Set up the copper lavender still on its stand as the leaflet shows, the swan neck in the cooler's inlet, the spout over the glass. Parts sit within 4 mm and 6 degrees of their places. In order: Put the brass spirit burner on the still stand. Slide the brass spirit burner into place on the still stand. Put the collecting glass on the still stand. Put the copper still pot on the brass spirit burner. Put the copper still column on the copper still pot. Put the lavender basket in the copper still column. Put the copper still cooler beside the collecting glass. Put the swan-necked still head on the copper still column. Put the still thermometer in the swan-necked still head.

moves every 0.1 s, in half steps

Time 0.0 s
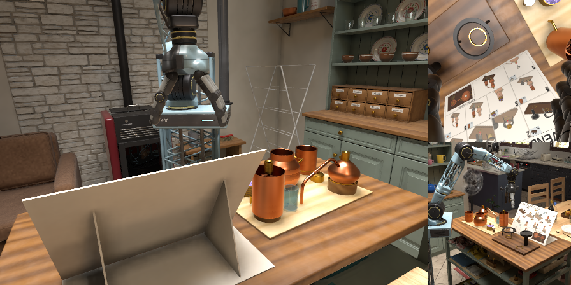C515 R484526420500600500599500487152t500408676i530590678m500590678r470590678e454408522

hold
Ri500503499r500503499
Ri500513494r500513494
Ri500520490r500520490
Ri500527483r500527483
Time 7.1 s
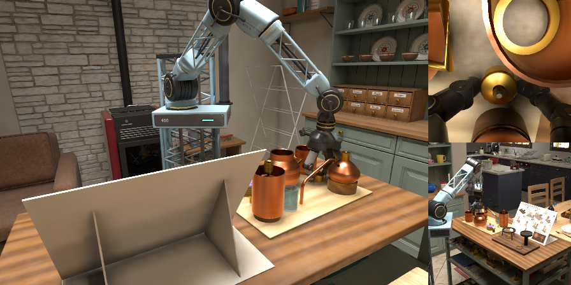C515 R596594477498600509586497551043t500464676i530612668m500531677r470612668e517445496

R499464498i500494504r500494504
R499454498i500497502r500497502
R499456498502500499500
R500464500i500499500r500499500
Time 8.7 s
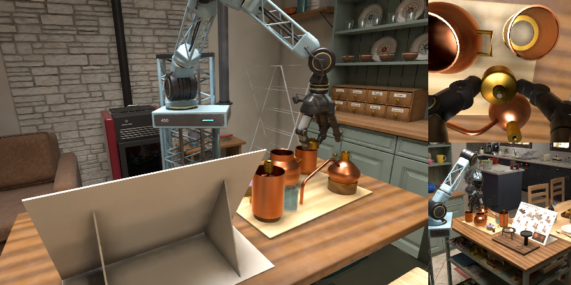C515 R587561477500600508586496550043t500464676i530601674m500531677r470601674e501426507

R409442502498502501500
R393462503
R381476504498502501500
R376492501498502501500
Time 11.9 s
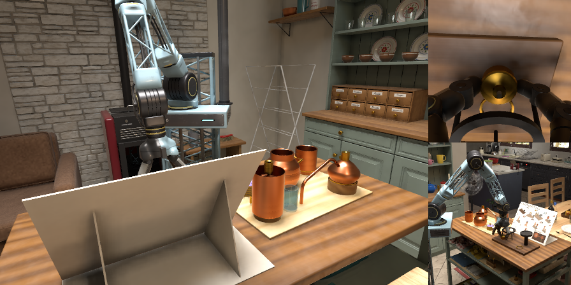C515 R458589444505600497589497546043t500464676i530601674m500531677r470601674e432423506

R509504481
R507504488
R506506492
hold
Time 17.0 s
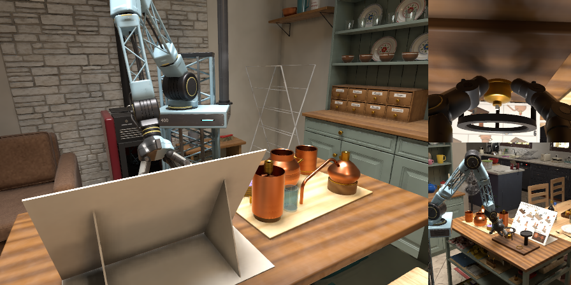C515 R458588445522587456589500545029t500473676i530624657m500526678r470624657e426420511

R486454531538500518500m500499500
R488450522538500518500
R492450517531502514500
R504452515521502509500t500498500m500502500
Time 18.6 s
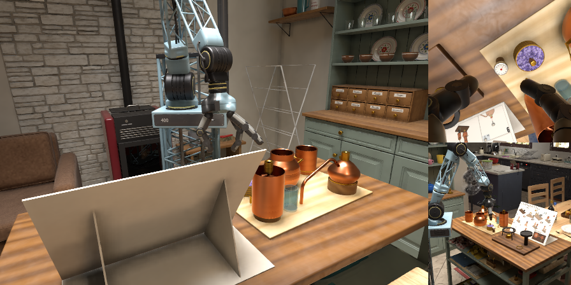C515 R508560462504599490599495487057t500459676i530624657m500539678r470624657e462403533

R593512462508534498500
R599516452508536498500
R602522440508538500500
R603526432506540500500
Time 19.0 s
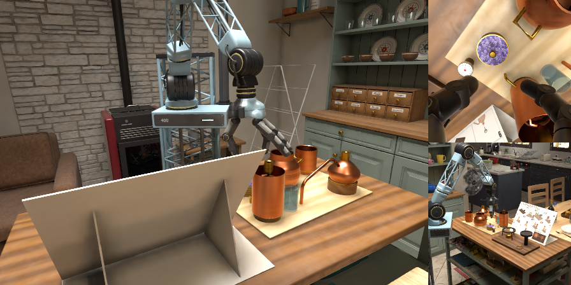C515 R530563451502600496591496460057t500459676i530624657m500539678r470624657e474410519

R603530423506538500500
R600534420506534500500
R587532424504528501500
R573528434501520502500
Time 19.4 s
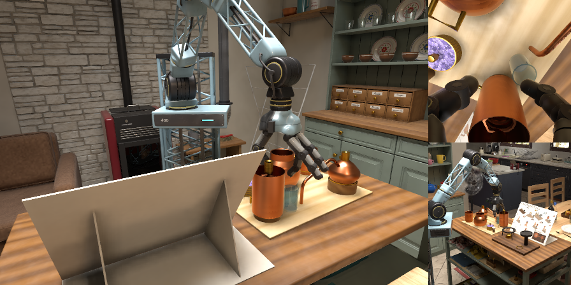C515 R550570435500600501579501439057t500459676i530624657m500539678r470624657e489425503

R554520449498510501500
R536514465
R515508481
hold
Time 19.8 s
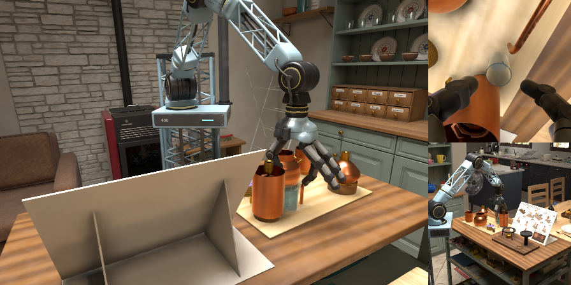C515 R556573429499600500577501437057t500459676i530624657m500539678r470624657e495433497

R498498501499500498500
hold
hold
R499514502
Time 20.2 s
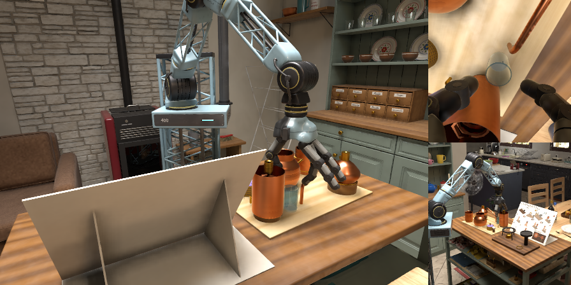C515 R556573429500600500577500437057t500459676i530624657m500539678r470624657e495432497

R499530502
R498542501
R498544501t500502500m500498500
R498536501t500503499i500499501m500495499r500499501
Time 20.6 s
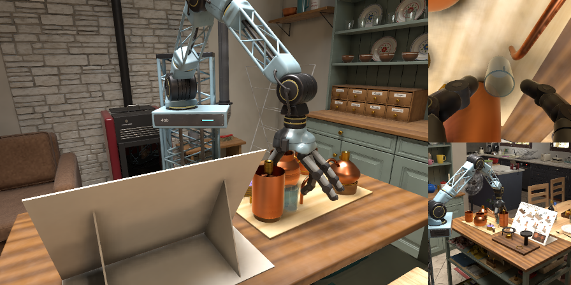C515 R556582429500600500577500437056t500459676i530624657m500538678r470624657e497436494

R498526501t500501500i500501500m500498500r500501500
R500512500t500501500
Rm500501500
hold
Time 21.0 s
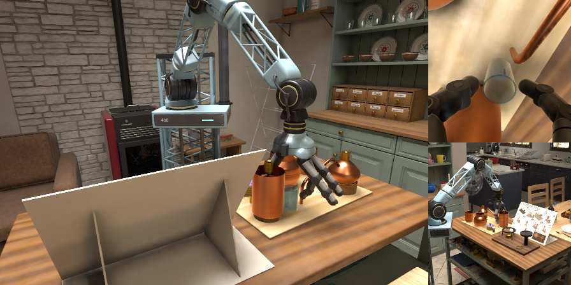C515 R556584429500600500577500437053t500461676i530625657m500537678r470625657e497438493

Rt500503500m500496500
Rt500506500m500492500
Rt500509500m500490500
Rt500510500m500495500
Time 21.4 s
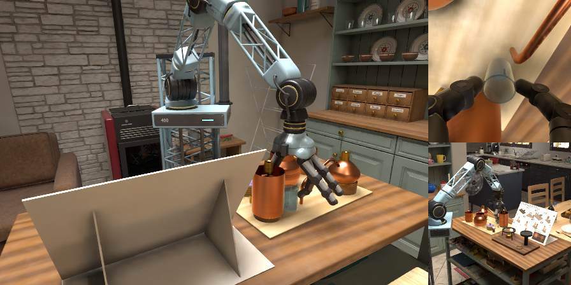C515 R556584429500600500577500437042t500466676i530625657m500530678r470625657e497437493

Rt500501500m500500499
Rt500501499i500498501m500494498r500498501
Rt500503499i500495505m500488497r500494505
Rt500507498i500493506m500486497r500493506
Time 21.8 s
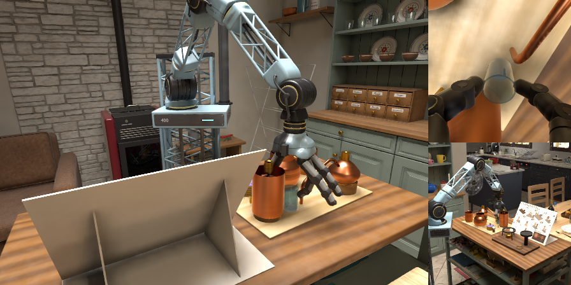C515 R556584429500600500577500437039t500467676i530623658m500529678r470622659e497437493

R500494500i500492506m500488497r500492506
R500484500t500508498i500492506r500492506
R500470500i500492506r500492506
R498458501i500492505r500492505
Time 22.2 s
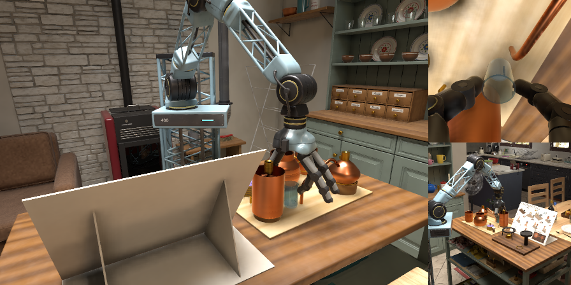C515 R556580429500600500577500437038t500467676i530612667m500528678r470612667e497436494

R498454501i500492505r500492505
R500460500i500492505r500492505
R500474500i500492505r500492505
R500490500i500492505r500492504
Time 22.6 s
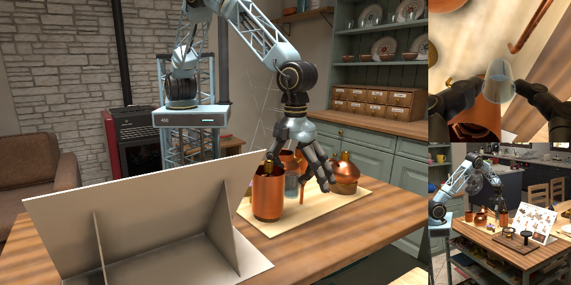C515 R556573429500600500577500437038t500467676i530603673m500528678r470603672e495432497

hold
Ri500497501r500495502
hold
R499490502
R500474508i500497501r500498501
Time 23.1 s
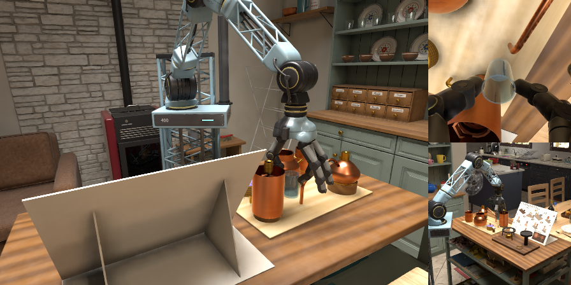C515 R556573429500600500577500437038t500467676i530597675m500528678r470596676e495432497

R502450516
R502426522
R497412526500496500500
R487404527500490500500
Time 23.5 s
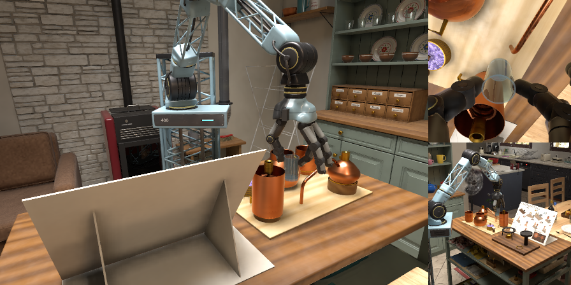C515 R556559433500600500578500437038t500467676i530595676m500528678r470594676e492424505

R472404525500486500500
R455406523501484502500
R435416518502480501500
R416428513502478501500
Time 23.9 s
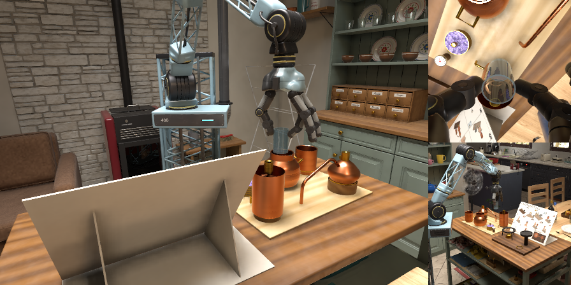C515 R547539438500600499585499447038t500467676i530594676m500528678r470594676e482413517

R398442506502476501500
R383456504501472502500
R375470498501470502500
R372482494502470501500
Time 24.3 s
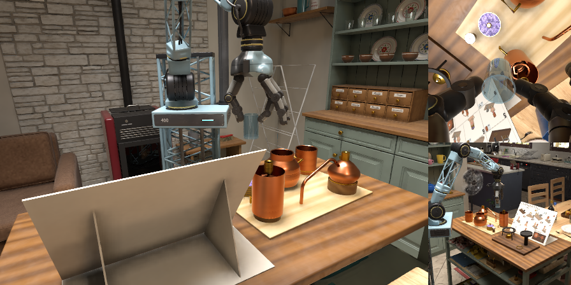C515 R524529439500600499594500465038t500467676i530594676m500528678r470594676e470406527

R373492490502468501500
R373496490501466502500
R371500492501466502500
R372504494501466502500
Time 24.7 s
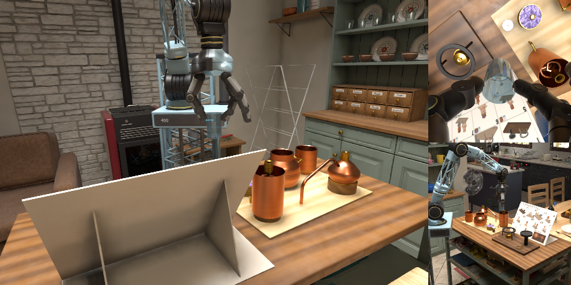C515 R497528437500600499599500490038t500467676i530594676m500528678r470594676e460403532

R371510492501466502500
R373514492501466502500
R373520492501468502500
R375524491501468502500
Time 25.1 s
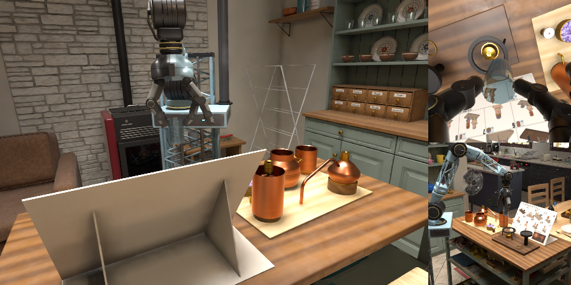C515 R473530435500600500599500512038t500467676i530594676m500528678r470594676e450403533

R375528491501468502500
R378532493499470502500
R378534493499472502500
R379538492501474502500
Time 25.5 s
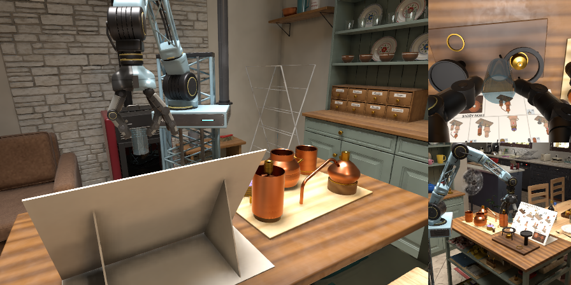C515 R447537433499600500594501534038t500467676i530594676m500528678r470594676e440406531

R381544490501476502500
R385550489499478502500
R397552487498480501500
R415554486498484501500
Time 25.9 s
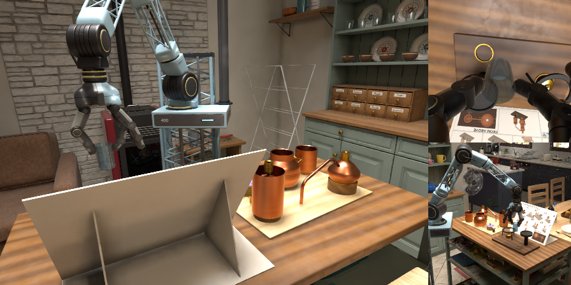C515 R419548430499600500585501552038t500467676i530594676m500528678r470594676e427412525

R442560485499490502500
R473564485
R497568480
R506578478
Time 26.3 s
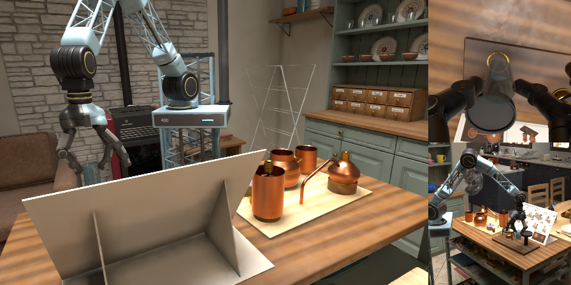C515 R411562427499600500583501556038t500467676i530594676m500528678r470594676e420419517

R509574479
R508556485
R506530492
R503512497
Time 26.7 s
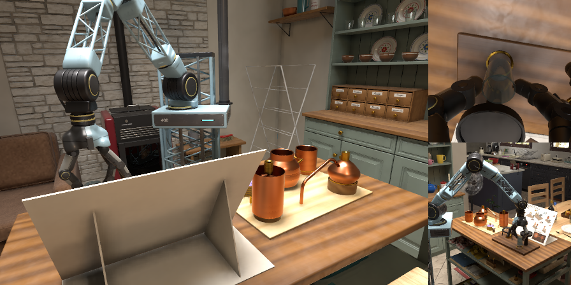C515 R413574423498600500583502556038t500467676i530594676m500528678r470594676e419425508

hold
hold
hold
hold
R498510501
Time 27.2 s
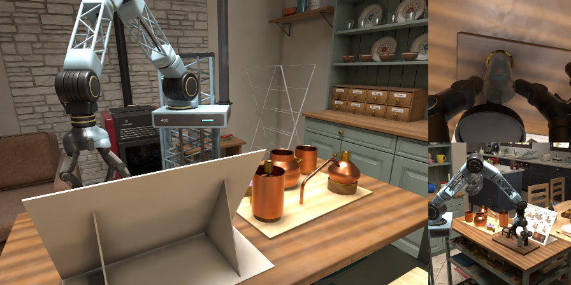C515 R413574423498600499583502556038t500467676i530594676m500528678r470594676e419426508

R499520502501500498500
R499524502
R499522502
R501518502
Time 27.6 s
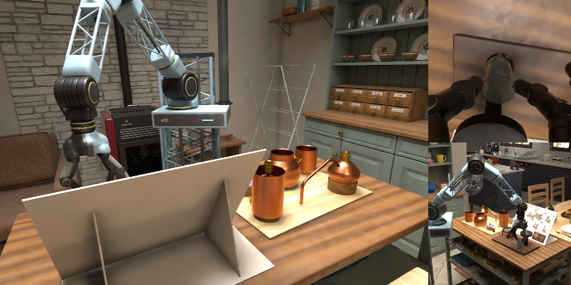C515 R413579424499600500583501556038t500467676i530594676m500528678r470594676e417428506

R500514500
R500508500
hold
hold
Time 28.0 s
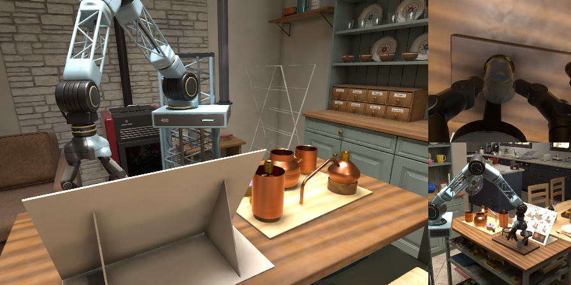C515 R413581424499600500583501556039t500466676i530594676m500529678r470594676e417429505

hold
Rt500504499m500495499
Rt500499500m500499500
R500502500m500501500
Rt500499500
Rt500499500m500501500
Rt500499500m500501500
Rt500495500i500502499m500505500r500502499
Rt500493500i500515492m500508500r500515492
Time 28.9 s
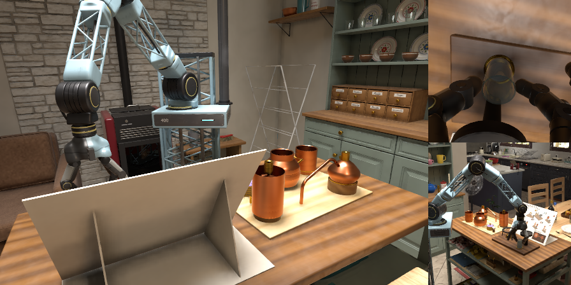C515 R413581424499600500583501556044t500464676i530595676m500532678r470595676e417429505

Ri500520489r500517491
Rt500498500i500520488r500516490
Ri500515489r500515489
Ri500510492r500513490
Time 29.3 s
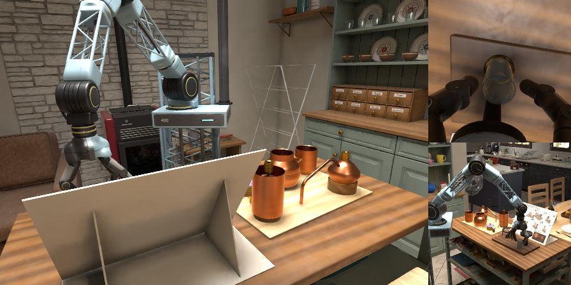C515 R413581424499600500583501556056t500459676i530616664m500538678r470612666e417429505

hold
Ri500503497r500505496
Ri500501499
Ri500502498
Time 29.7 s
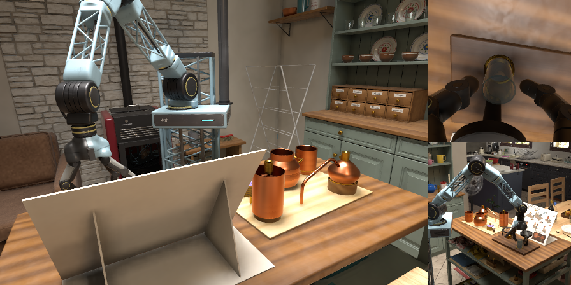C515 R413581424499600500583501556056t500460676i530623659m500538678r470624658e417429505

hold
Rt500497501i500502498m500503501r500499501
Rt500486504i500494504m500515503r500491507
Rt500466505i500481513m500530504r500479515
Rt500454500i500480513m500543500r500472518
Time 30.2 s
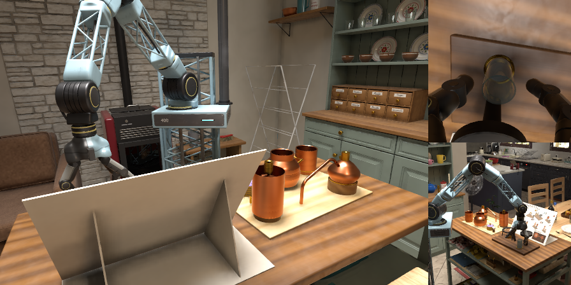C515 R413581424499600500583501556085t500446680i530612668m500554682r470615665e417429505

Rt500462496i500480510r500476513
Rm500519496r500485507
Rt500490497m500509497
Rt500495498i500499499
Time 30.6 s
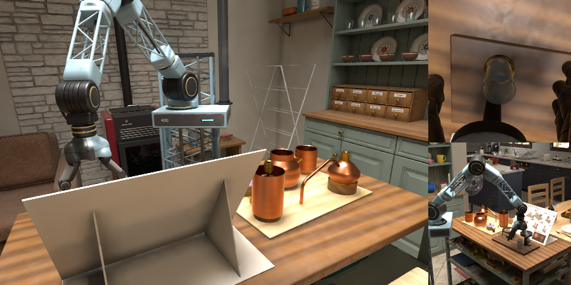C515 R413581424499600500583501556152t500409677i530591678m500587679r470591678e417429505

Rt500498499
R500490500
R500474500m500501500
R502452501t500503500i500496501m500497500r500496501
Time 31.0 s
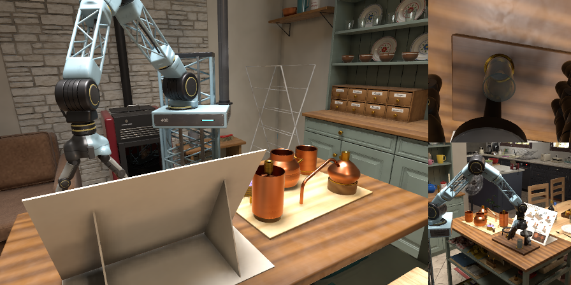C515 R413579424499600500583501556152t500408676i530591678m500590678r470591678e417428506

R507430504500502500500t500506500i500492500m500493500r500492500
R525418509500504500500t500509500i500490500m500490500r500490500
R550416517500506500500t500510500i500490500m500490500r500490500
R575424525502508499500t500509500i500490500m500490500r500490500
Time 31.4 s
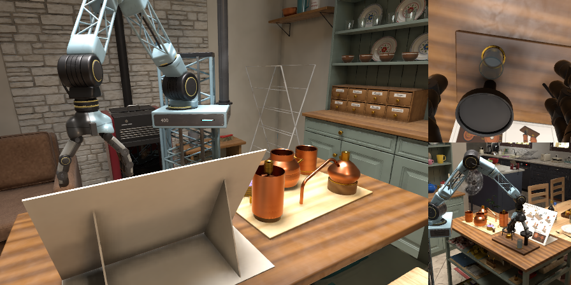C515 R418563426499600499584501554138t500417677i530579678m500579679r470579678e423419515

R596434531502510499500t500508500i500490500m500490500r500490500
R608448536502510499500t500507500i500489500m500490500r500489500
R615460539502512499500t500506499i500490500m500490500r500490500
R617472540502514499500t500507499i500495500m500496500r500496500
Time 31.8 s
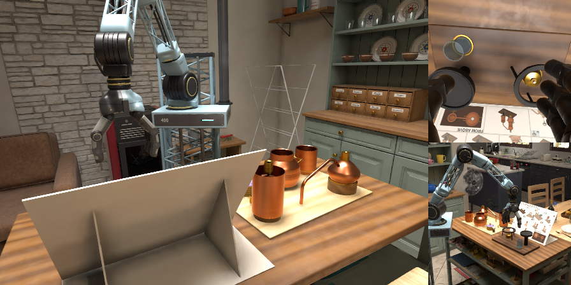C515 R440551433499600500588501547117t500426677i530566678m500566678r470566678e436410524

R617480540501514498500t500508499i500497500m500496500r500496500
R620486541501514498500t500499500i500499500m500500499r500499500
R620492541500514500500t500500501i500496500m500497500r500496500
R621496539500514500500t500500499i500499500m500499500r500499500
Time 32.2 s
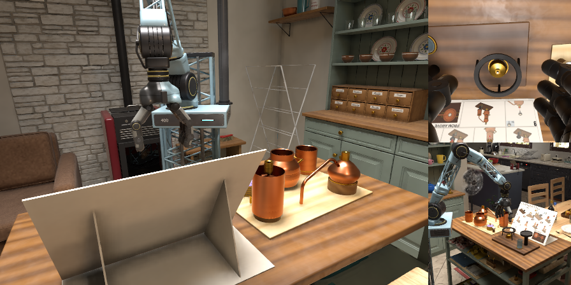C515 R465548442499600499593501537111t500429676i530563678m500563678r470563678e447405530

R621500541501516498500t500506500
R620504541501516498500t500504500i500499500m500499500r500499500
R620508541501516498500t500506500i500497500m500497500r500497500
R621512541501514498500t500500499i500501500m500501500r500501500
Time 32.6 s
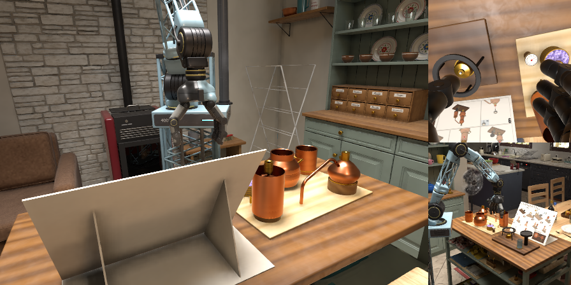C515 R491548451499600500597501525104t500434676i530561678m500562678r470561678e457403532

R619514539499514498500t500501500i500501500m500501500r500501500
R619516539499514498500
R620518541501514498500
R619520539501514498500
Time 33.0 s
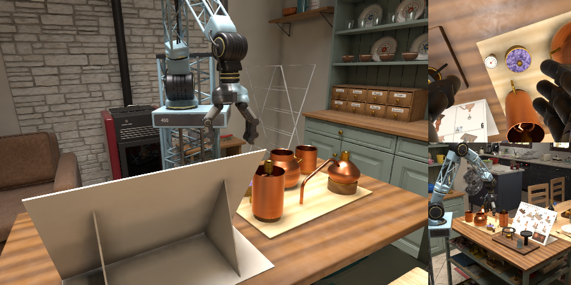C515 R516552460499600500599501515104t500435676i530562678m500562678r470562678e467404530

R617520540499512498500
R617522540499512498500
R619524539499510498500
R612524537499508498500
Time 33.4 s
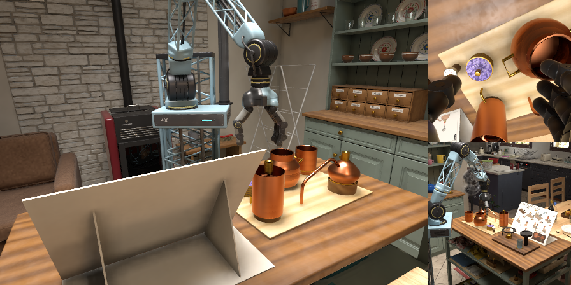C515 R541557468500600500600500506104t500435676i530562678m500562678r470562678e479408525

R601522536499506498500
R579518530501506498500
R555512520
R530506510
